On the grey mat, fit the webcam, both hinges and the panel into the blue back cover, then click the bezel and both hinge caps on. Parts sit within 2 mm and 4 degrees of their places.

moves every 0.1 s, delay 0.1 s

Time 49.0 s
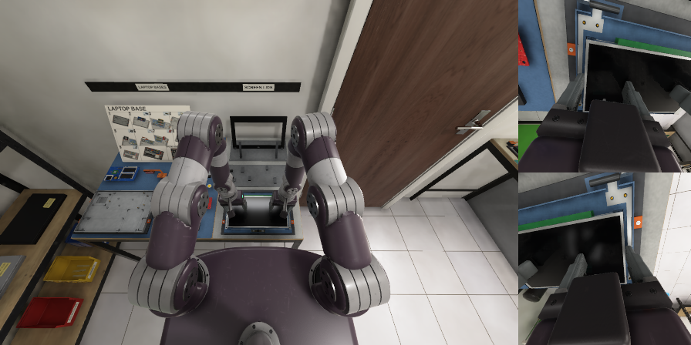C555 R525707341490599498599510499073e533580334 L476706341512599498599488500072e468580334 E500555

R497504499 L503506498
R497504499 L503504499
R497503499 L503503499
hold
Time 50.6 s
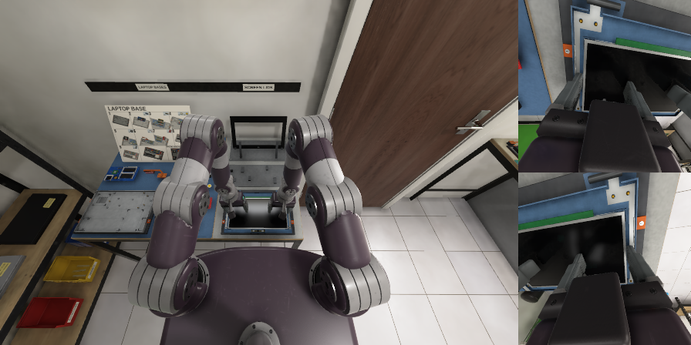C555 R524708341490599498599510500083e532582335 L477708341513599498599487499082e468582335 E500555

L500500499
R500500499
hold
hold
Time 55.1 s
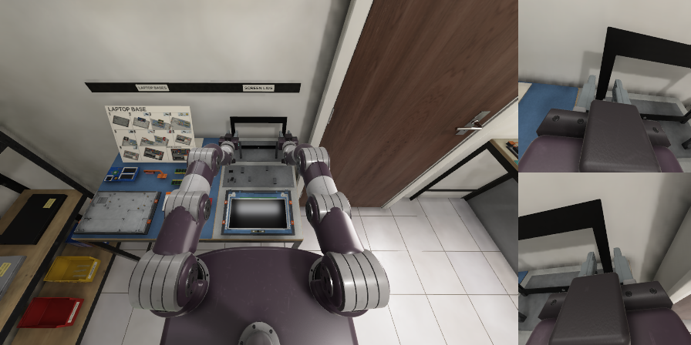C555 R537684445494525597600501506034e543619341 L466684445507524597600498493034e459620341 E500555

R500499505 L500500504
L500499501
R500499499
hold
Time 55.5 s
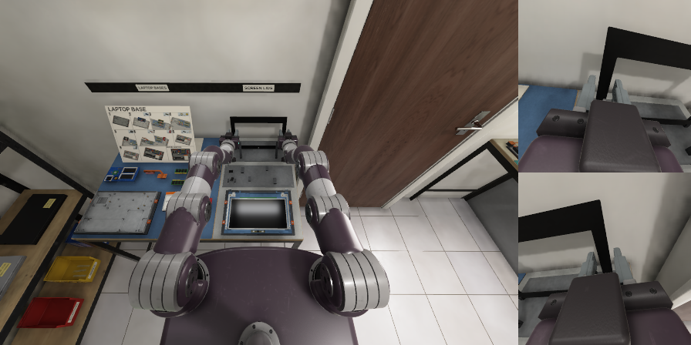C555 R537684446494525597600501506034e543621341 L466684447507524597600498493034e459622340 E500555

R500499499501500500483 L500499498500500500483
hold
hold
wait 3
R500492500 L500491501
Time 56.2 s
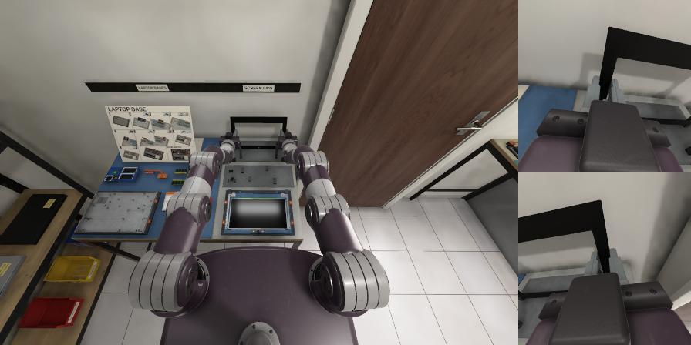C555 R537684447494525597600501506020e543622341 L466684447507524597600498493020e459622340 E500555

R500483502 L500483502
R500475502500500500500 L500476502
R500471500 L500472500
R500463498 L500463498
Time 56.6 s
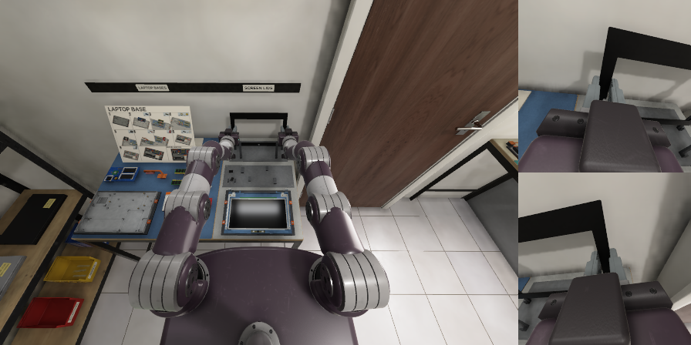C555 R537676447494525597600501506020e543613341 L466675448507524597600498493020e459613341 E500555

R500457496 L500457496
R500454494 L500454495
R500457491498500500500 L500457491499500500500
R500472479493500500500 L499471479493500500500
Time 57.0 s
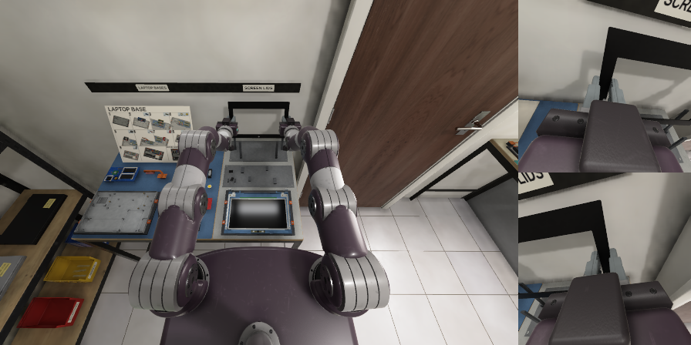C555 R537658445494526596600501505020e543594339 L466658445507525597600498493020e459595339 E500555

R500489465487500500500 L499488465487500500500
R500504455483500500500 L499503455484500500500
R501514451482500500500 L500512451482500501500
R501519451481500500500 L500517451481500501500
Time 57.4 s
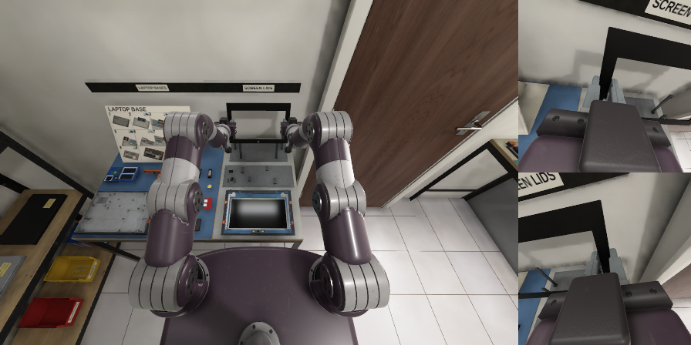C555 R536657428494545589600503505020e543577334 L466657428507545589600497493020e459577334 E500555

R501520451480500500500 L499519451480500500500
R500520450480500499500 L499519451480500500500
R500520450481500499500 L498519450481500500500
R500520449481500499500 L498519449481500500500
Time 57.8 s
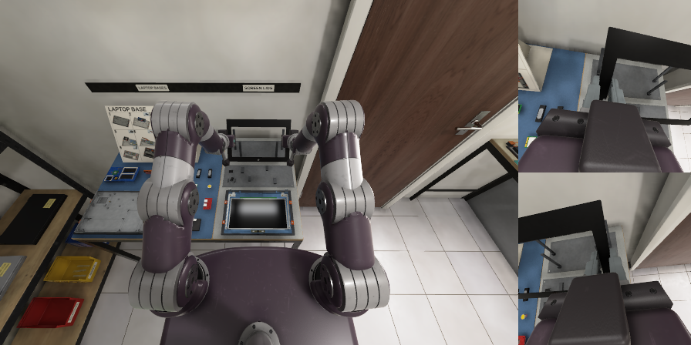C555 R536666407494568573600504504020e542567328 L466665408508567574600495494020e459567328 E500555

R501520449480500500500 L499519450481500501500
R501520450480500500500 L499518450480500501500
R502520450480500499500 L499519449480500501500
R501520449481500499500 L498519449481500501500
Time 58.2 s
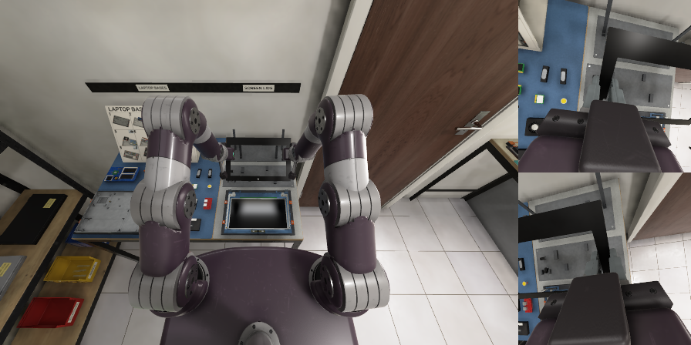C555 R536674386494585552600506503020e542562325 L466673387507585552600494496020e459562324 E500555

R501520450481500499500 L498519450481500501500
R502518456483500499500 L498517456483500501500
R503514464486500499500 L498514464486500501500
R503510474490500499500 L499510474490500500500
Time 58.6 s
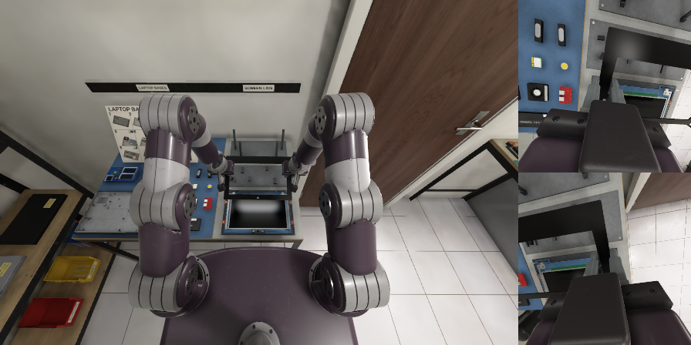C555 R536681368494595531600506501020e542562325 L466680368507595531600494497020e460561324 E500555

R502507482492500499500 L498507481492500500500
R502505486494499500500e501503502 L498505486494500500500e499502501
R502505489495499500500 L498504488495500501500
R502506487495500499500 L498506486495500501500
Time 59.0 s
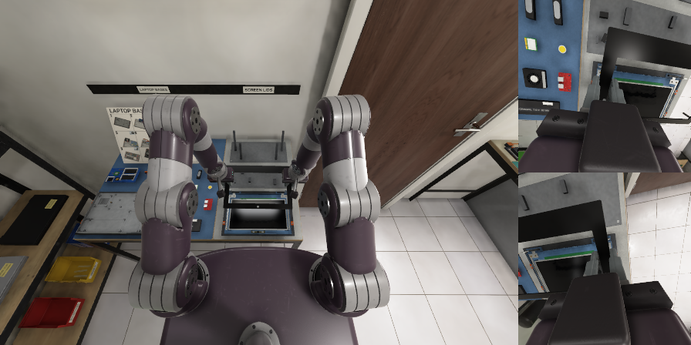C555 R536685361493597523600506501020e542563326 L466684362507597524600493498020e460562325 E500555

R503504486494500499500 L498504486494500501500
R502507482492500500500e501505499 L498506482492500500500e499505499
R502510479491500500500 L498509478491500501500
R502517472488499499500e500515500 L497517471488500501500e500514499
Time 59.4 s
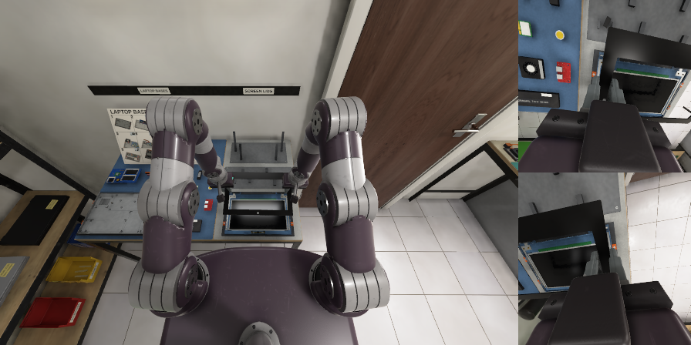C555 R536691354493599514600507500020e541567328 L466690355508599515600492498020e460566328 E500555

R502522470487499499500e500520500 L497522469488500501500e500520500
R502529474489500499500e500528503 L497529474489500501500e501527502
R503530483492500499500e500530506 L498530483492500502500e502529506
R503530491495500499500e500530506 L498530491e502529506
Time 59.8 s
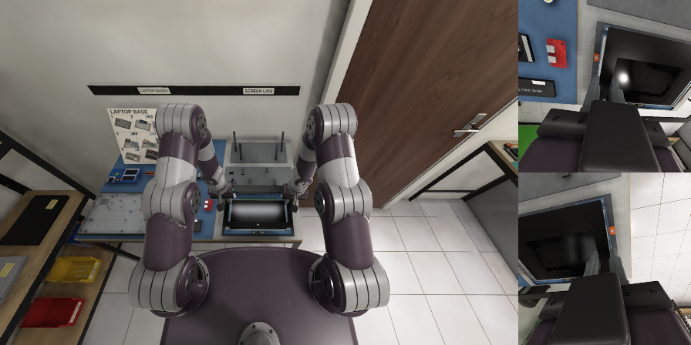C555 R536700344493600502600507500020e541574333 L466699345508600502600492499020e460573332 E500555

R503527496e500527506 L498526496e501526507
R503519497 L498519497
R503512498 L497512497
R502506498 L497506498
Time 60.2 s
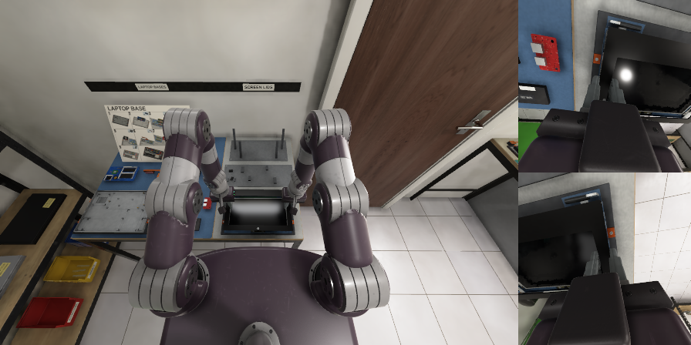C555 R536705344493600499600507500020e540579335 L466704344507600499600493500020e461577334 E500555

hold
R503501498
L498500498
Re501502496
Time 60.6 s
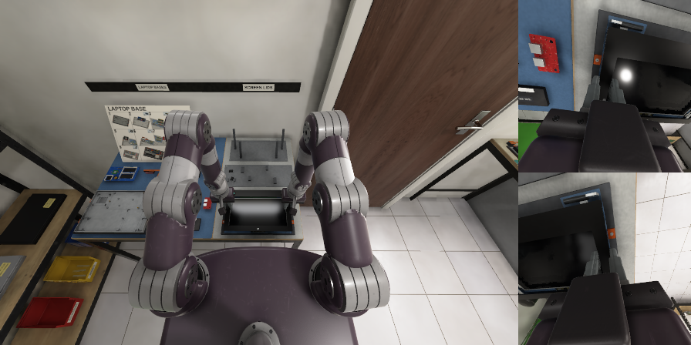C555 R536705344493600499600507500020e540579335 L466704344507600500600493500020e461578334 E500555

hold
hold
hold
R502504498500500498500 L497504498500500500500
R502507497 L497508497
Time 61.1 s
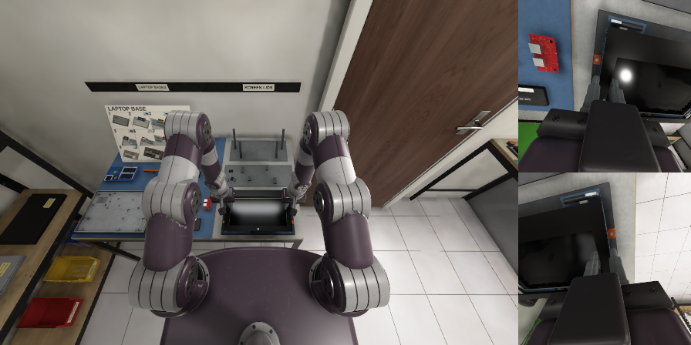C555 R536706344493600500600507499020e540580335 L466704344508600500600492500020e460579334 E500555

R503507497500499498500 L497508497
R503506498 L498507497
R503505498 L498506498
R503505498 L498505498
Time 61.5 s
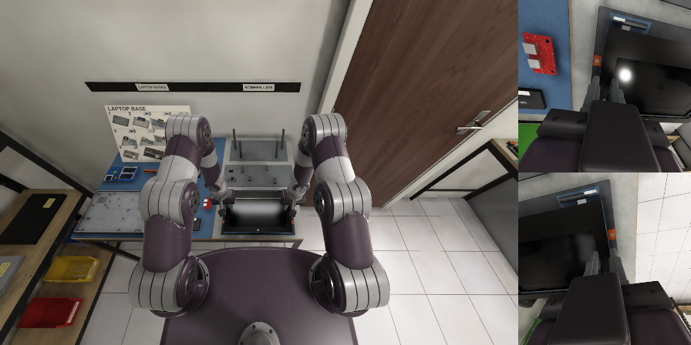C555 R536708343494600499600506500020e540582335 L466708344508600500600492500020e460582334 E500555

hold
L497502499
R503504499
hold
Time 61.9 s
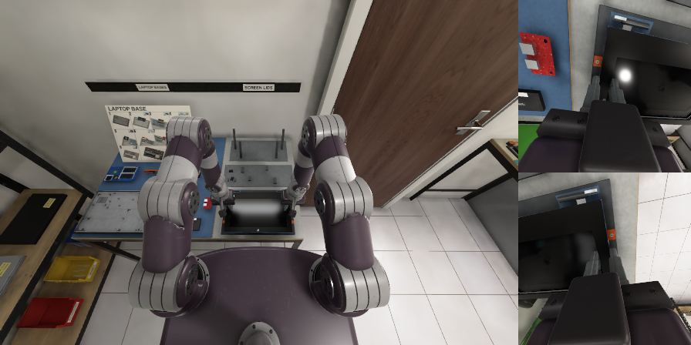C555 R536708344493600500600507500020e540582335 L466708344509600500600491500020e460582334 E500555

hold
R503504499500500498510 L498501499500500501510
R503504499500500498507 L498501499500500501507
hold
hold
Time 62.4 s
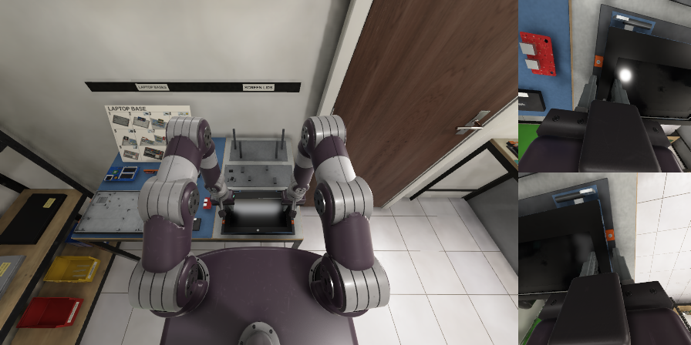C555 R536709343495600499600505500027e540583335 L465709344508600500600492500027e460582334 E500555

R500499499 L500498499
R500497499 L500496499
R500494497 L500493496
R500492493500500501500 L500492492
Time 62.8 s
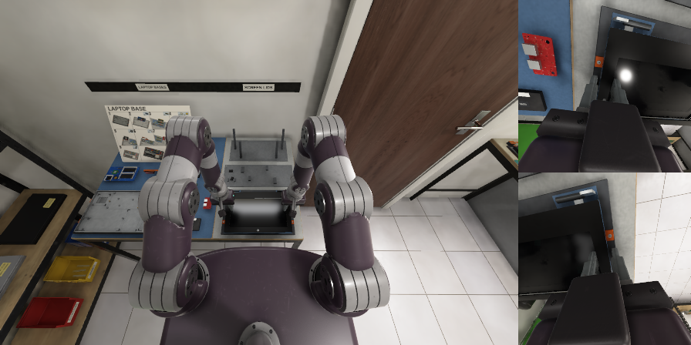C555 R536708343495600499600505500027e540581334 L465708344508600500600492500027e460581333 E500555

R500494491500500502473 L501493491500500501473
R501497492501500502500 L501496492
R501500495 L501500494
R500502497 L500502498
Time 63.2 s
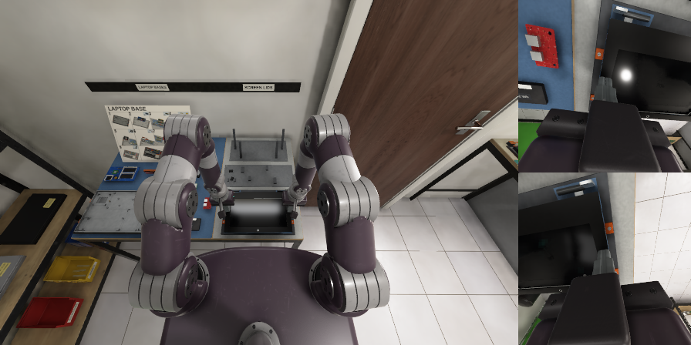C555 R536706341493600500600507500000e541580332 L465705341507600500600493500000e460579332 E500555

R500504498 L500503499
R500504499 L500504499
R500504499 L500504498
R500505499 L500504498
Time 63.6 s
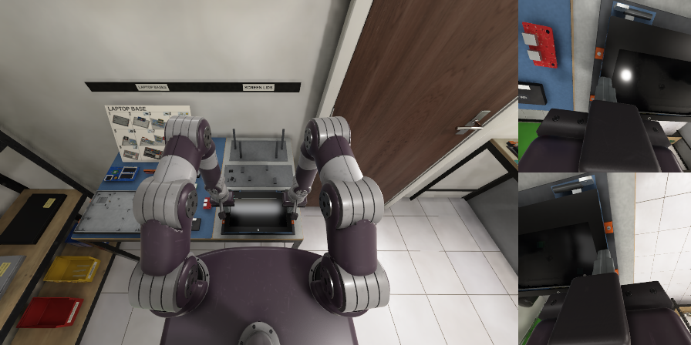C555 R536707341493600500600507500000e541581332 L465707341507600500600493500000e461581332 E500555

R500506499 L500503499
hold
hold
hold
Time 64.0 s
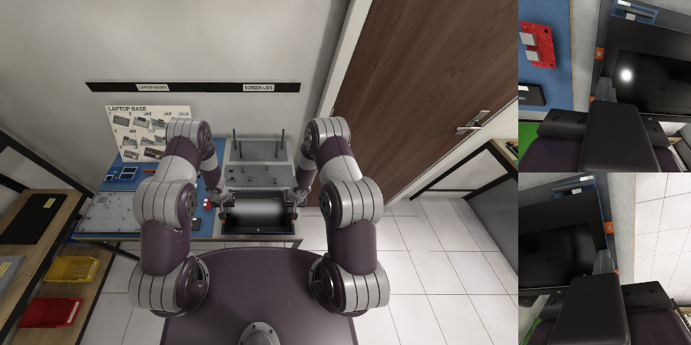C555 R536708341493600500600507500000e541581333 L465708341507600500600493500000e461582332 E500555

hold
hold
R500505499 L500502500
R500504499 L500503500
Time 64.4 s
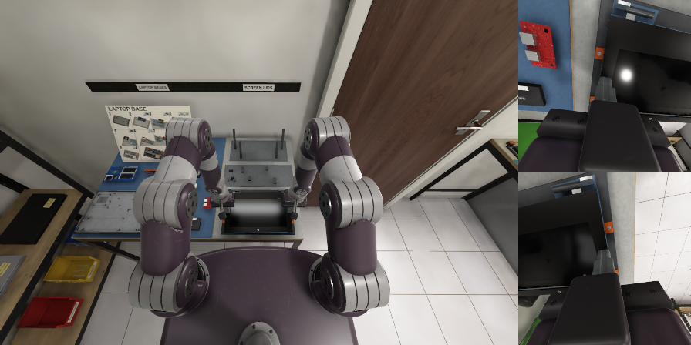C555 R536708341493600500600507500000e541581333 L465708341507600500600493500000e461582332 E500555

R500506499 L500504500
R500508499 L500505500
hold
hold
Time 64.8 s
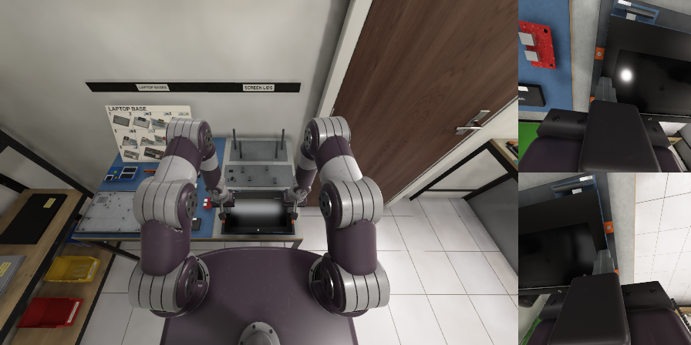C555 R536707342493600501600507500000e541581333 L465708342507600500600493500000e461582333 E500555

hold
L500505500
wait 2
R500506499 L500503500
R500504499 L500501500
R500500499 L500497500
R501497499 L500494500
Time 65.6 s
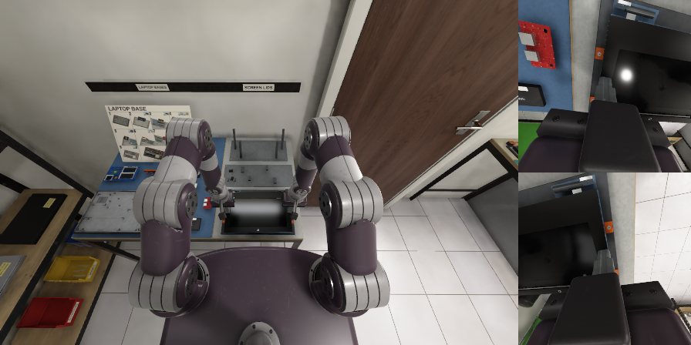C555 R536707341493600500600507500000e541581332 L465708341507600500600493500000e461581332 E500555

R501496499
R500498499
R500503499 L500502498
R500506499 L500505499
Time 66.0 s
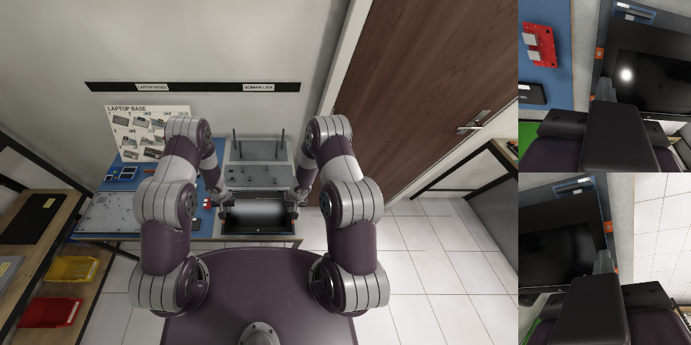C555 R536707341493600500600507500000e541581332 L465706341507600500600493500000e460580332 E500555

R500504499 L500504499
hold
hold
hold
hold
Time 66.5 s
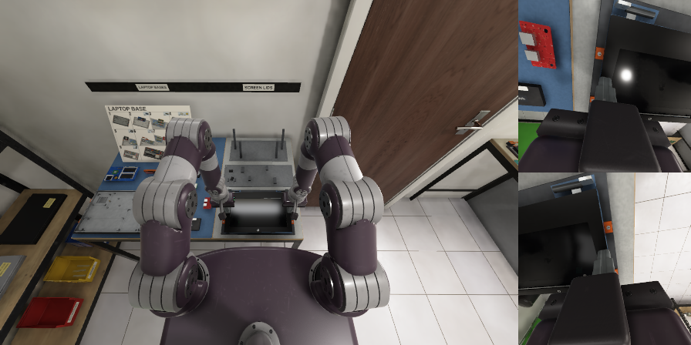C555 R536707341493600500600507500000e541581332 L465708341507600500600493500000e461582332 E500555

L500501500
R500503498
L500500501
hold
hold
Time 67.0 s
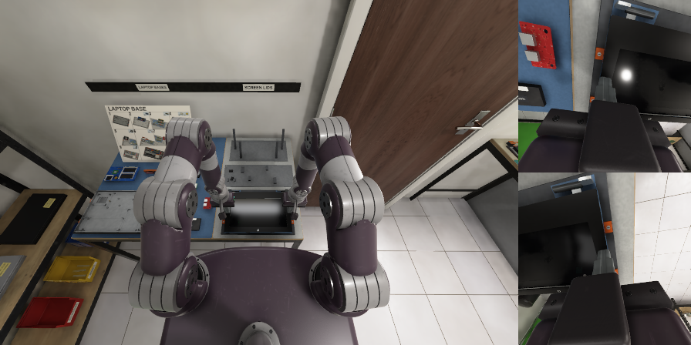C555 R536707341493600500600507500000e541581332 L465708341507600500600493500000e461582332 E500555

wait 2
R500505498 L500503500
R500507498 L500505500
R500509498 L500506500
R500511498 L500508500
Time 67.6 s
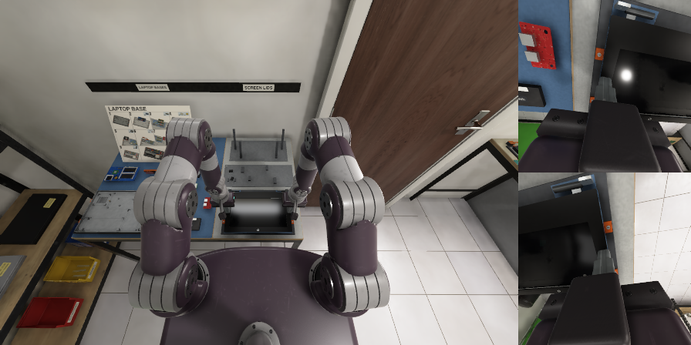C555 R536707341493600501600507500000e541581333 L465708342507600500600493500000e461582333 E500555

hold
hold
hold
hold
hold
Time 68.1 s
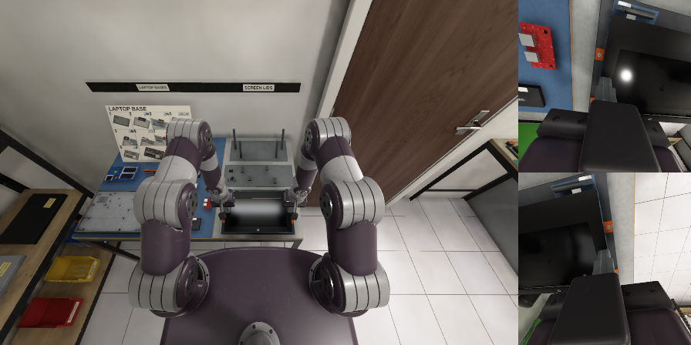C555 R536707342493600501600507500000e541581333 L465708342507600500600493500000e461582333 E500555

R500508499 L500504500
R500504499 L500500500
R500500499 L500497500
R500497499 L500494500
R500496499 L500494499
